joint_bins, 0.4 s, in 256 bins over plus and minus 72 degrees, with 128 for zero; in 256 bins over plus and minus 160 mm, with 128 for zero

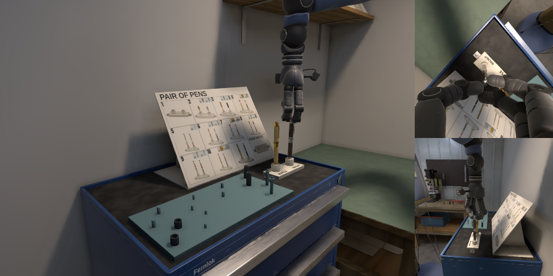R joints 124 61 -127 120 -77 10 23, 634 -419 162, 0 -1 -100, -54 84 -1, 0, tips 0 -12 159, 15 15 161, -15 0 156. Torso joints 820. Base. Camera 304 400 312, 62 -75 -23, -77 -63 -2

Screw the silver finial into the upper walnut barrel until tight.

126 129 130 128 127 127 156 0 128 128 128 128 128 128 128 128 128 128 128 128 128
